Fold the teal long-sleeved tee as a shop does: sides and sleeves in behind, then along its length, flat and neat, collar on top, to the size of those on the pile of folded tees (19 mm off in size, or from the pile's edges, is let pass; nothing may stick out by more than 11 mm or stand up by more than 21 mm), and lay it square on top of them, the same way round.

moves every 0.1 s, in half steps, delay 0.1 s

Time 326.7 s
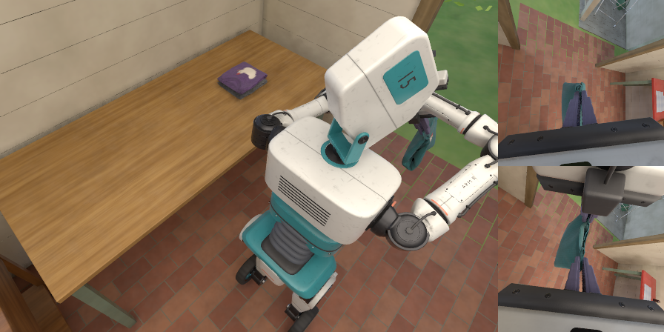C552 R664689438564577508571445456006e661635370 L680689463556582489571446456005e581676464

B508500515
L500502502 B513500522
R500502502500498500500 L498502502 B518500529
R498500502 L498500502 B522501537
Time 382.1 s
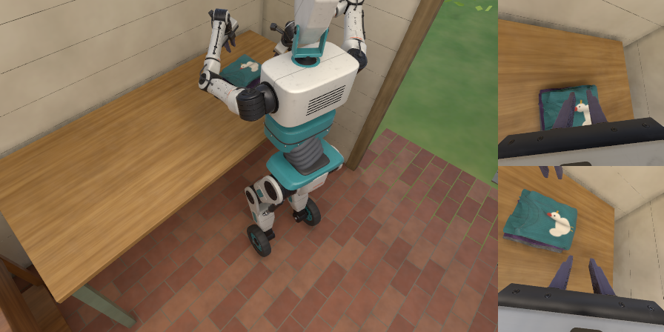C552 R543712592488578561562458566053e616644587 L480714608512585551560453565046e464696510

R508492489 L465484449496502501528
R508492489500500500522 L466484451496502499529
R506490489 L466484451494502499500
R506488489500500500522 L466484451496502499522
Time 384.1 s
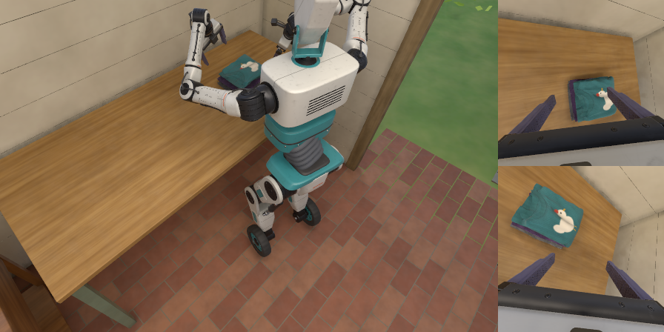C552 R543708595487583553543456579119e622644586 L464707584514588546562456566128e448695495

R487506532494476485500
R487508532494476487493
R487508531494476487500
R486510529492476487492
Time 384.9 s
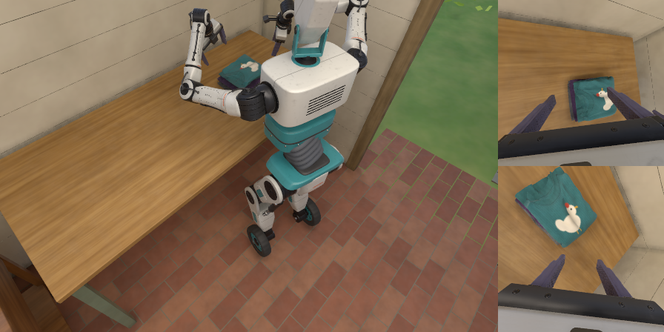C552 R538712608489591539504461592078e621647587 L464707584514588546562456566128e448695495

R486510527494476487500
R488512524494476487493
R487512522494476487500
R487512522494476487495
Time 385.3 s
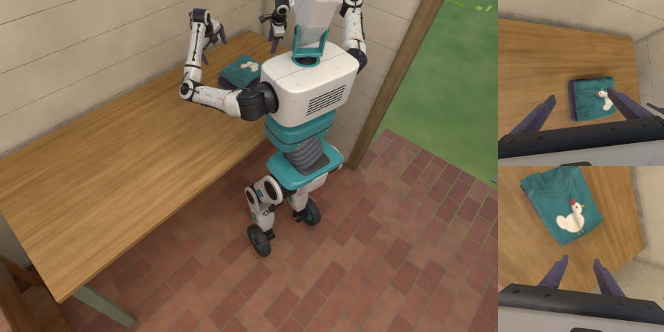C552 R534715614493595532481468593063e614649589 L464707584514588546562456566128e448695495

R487514522494476487500e470500501
R487516520494476485495
R487516520494478487500
R487520520494478487496
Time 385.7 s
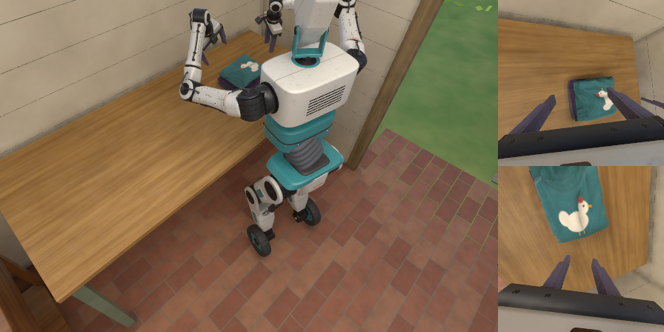C552 R532718619498597525461476589053e607650589 L464707584514588546562456566128e448695496

R489524520494476487500
R489526520494476487495
R489526520494476485500
R487528518494476485495
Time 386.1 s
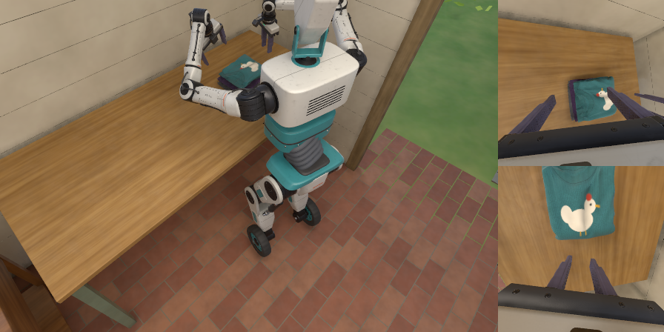C552 R529724624505598520443487581044e598654590 L464707584514588546562456566128e448695496

R486528516494478487500
R488528516494478489500
R492524513496482488500
R493520509496486490497
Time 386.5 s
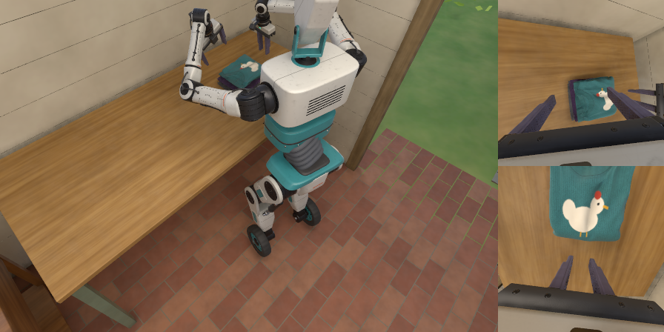C552 R527730627512598516430497571039e588658589 L464707584514588546562456566128e448695496

R495512507497490494500
R497508505500494498500
hold
hold
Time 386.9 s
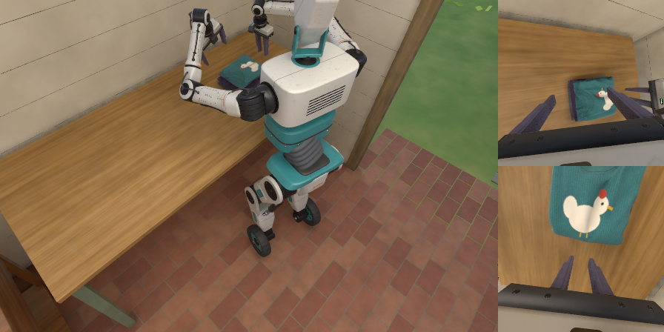C552 R526732628514598515426500567036e585660588 L464707584514588546562456566128e448695496

R500500500500500500500
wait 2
R498506502
R495514505
R493522505
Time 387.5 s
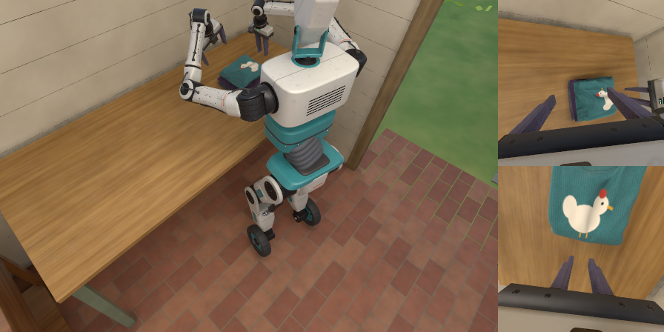C552 R525733628514598515426500567036e585661588 L464707584514588546562456566128e448695495

R491528506
R489530506
R489528506
R491528506e485508494
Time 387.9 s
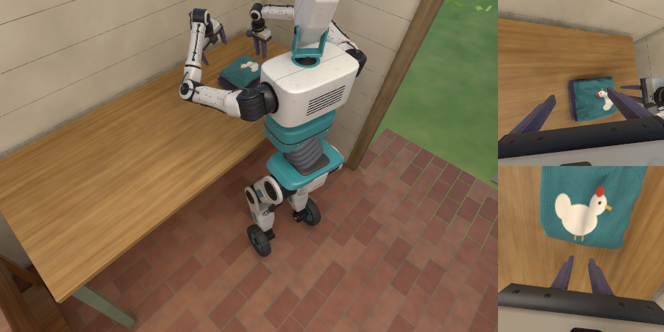C552 R523740630514598515426500567036e581665587 L464707584514588546562456566128e448695496

R490526504
R488524498
R485524492
R483516484
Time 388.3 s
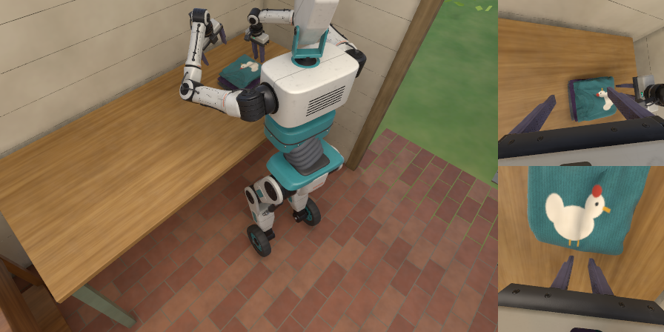C552 R521745629514598515426500567036e577667586 L464707584514588546562456566128e448695496

R483506482
R483502482
R488502486
R493500493
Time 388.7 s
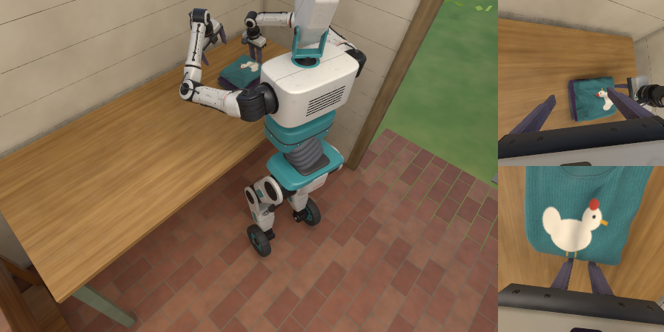C552 R517746626514598515426500567036e576668585 L464707584514588546562456566128e448695496

hold
R500500498
hold
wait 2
R508496511
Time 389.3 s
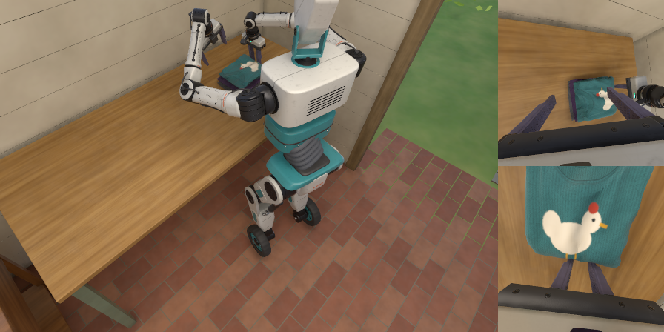C552 R517746625514598515426500567036e575668585 L464707584514588546562456566128e448695496

R517488519500500500506
R519478519
R514468514500500500523
R507456507
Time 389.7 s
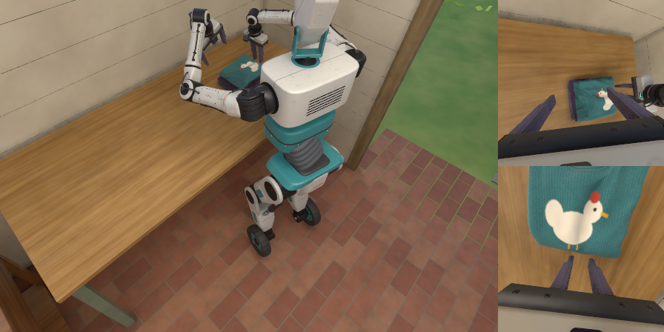C552 R520742629514598515426500567040e578666586 L464707584514588546562456566128e448695496

R504446501500500500536
R504442497
R503444495500500500521e502464498
R499446494
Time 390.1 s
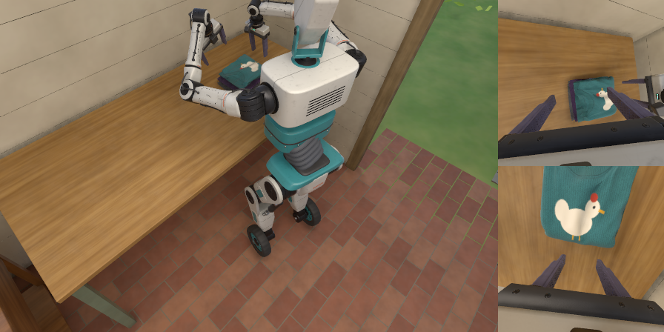C552 R521731629513598515426500567086e579661586 L464707584514588546562456566128e448695496

R496448490500500498521
R494450485
R491450481500500500510
R493460483
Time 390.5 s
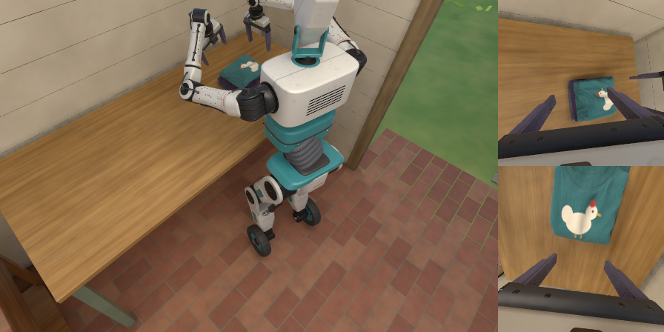C552 R520718626514598516426500567127e579653584 L464707584514588546562456566128e448695495

R496474488
R497488492
hold
hold
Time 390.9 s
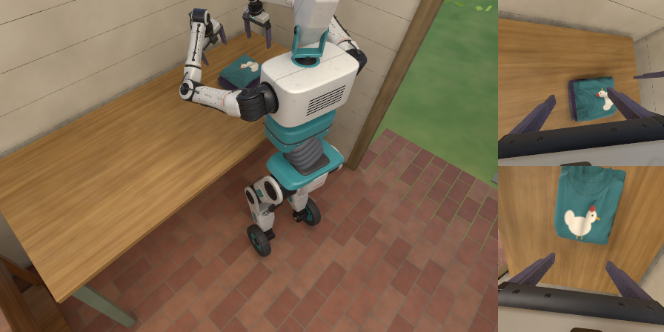C552 R519714624514598516426500567127e579652584 L464707584514588546562456566128e448695495

hold
R509488492
R519476481
R526466474
R530462471
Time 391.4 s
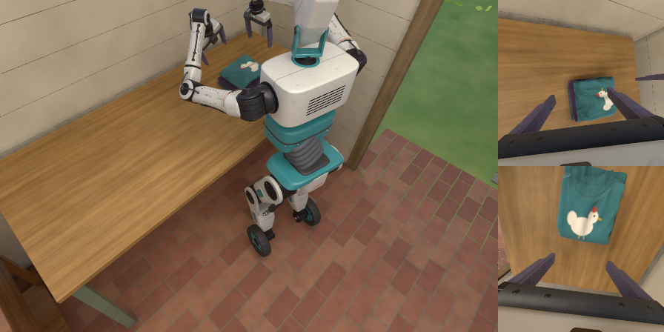C552 R522711621514598516426500567127e584649585 L464707584514588546562456566128e448695495

R529460469e537472502
R529462469e534470499
R526466474
R521474478
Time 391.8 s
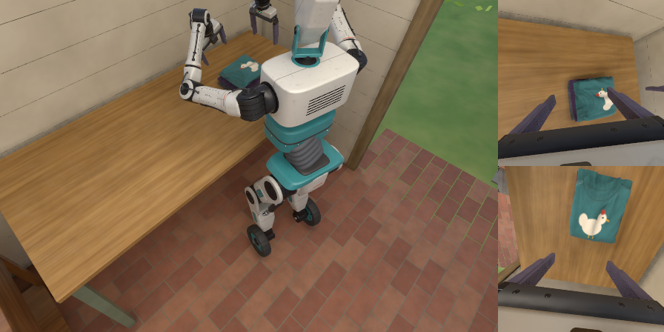C552 R528702614513598516426499567127e592643585 L464707584514588546562456566128e448695495

R512486486
hold
hold
hold
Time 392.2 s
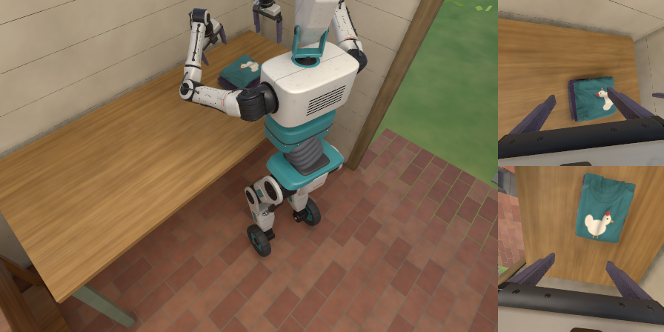C552 R530699612514598516426500567127e594642585 L464707584514588546562456566128e448695495

R500500500
hold
hold
hold
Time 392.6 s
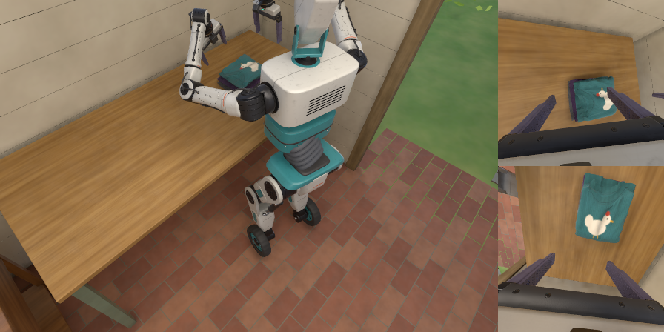C552 R530699612514598515426500567127e594642585 L464707584514588546562456566128e448695495

hold
hold
hold
hold
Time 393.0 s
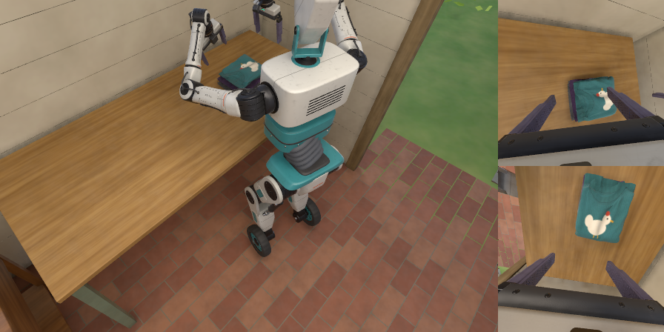C552 R530699612514598515426500567127e594642585 L464707584514588546562456566128e448695495

done
